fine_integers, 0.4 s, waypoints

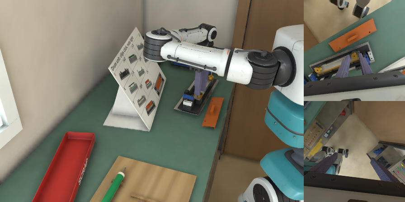R 290 -331 321, 0 0 -100, 0 -100 0, 128. L 415 233 82, 0 0 -100, -57 82 0, 34. Base. Camera -620 752 782, 80 -24 -55, -28 -96 1
29017,-33134,32093,31415,-25,10,12800,41503,23305,8178,-9389,29955,-14,3383,0,0,0

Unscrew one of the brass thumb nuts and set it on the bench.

29024,-33126,32089,31416,-26,6,12800,41542,23369,6495,-9402,29952,-13,3383,-7,-5,0
